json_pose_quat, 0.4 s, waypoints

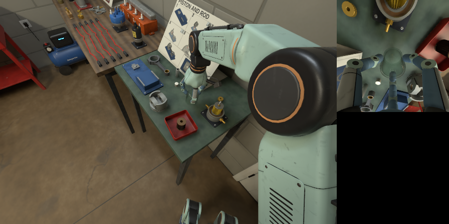R 495 276 61, 0 0 -100, -71 70 0, 49, tips 0 -33 146, 28 17 147, -28 16 146. Base. Camera 44 234 580, 52 18 -83, 33 -94 0
{"arm": {"position": [0.495, 0.276, 0.061], "rotation": [0.000, 0.386, -0.922, 0.002], "gripper": 0.049, "thumb": [0.000, -0.033, 0.146], "index": [0.028, 0.017, 0.147], "middle": [-0.028, 0.016, 0.146]}, "base": [0.000, 0.000, 0.000]}

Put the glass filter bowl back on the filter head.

{"arm": {"position": [0.462, 0.173, 0.178], "rotation": [-0.001, 0.504, -0.864, 0.000], "gripper": 0.034, "thumb": [0.000, -0.019, 0.142], "index": [0.011, 0.006, 0.140], "middle": [-0.012, 0.006, 0.140]}}
